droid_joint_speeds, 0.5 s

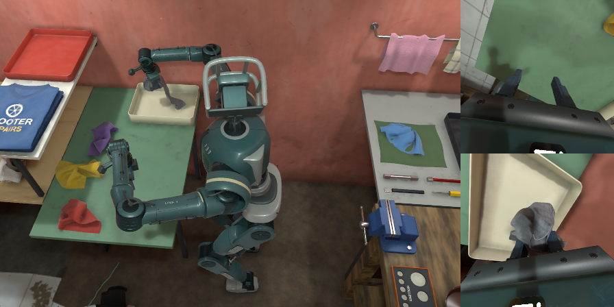R joints 93 70 -92 81 79 -93 -26, 471 -522 945, 0 -21 -98, 60 -78 17, 32. L joints 105 27 -101 100 103 -84 91, 442 77 973, 0 0 -100, 35 -94 0, 61. Torso joints 362. Base. Camera -42 918 2274, 6 -61 -79, -100 -8 -1

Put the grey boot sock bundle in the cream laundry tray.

[-0.09, -0.14, -0.01, -0.18, -0.01, 0.11, -0.02, 0.71, 0.00, 0.00, 0.00, 0.00, 0.00, 0.00, 0.00, 0.45, 0.000, 0.000, 0.000, 0.000]
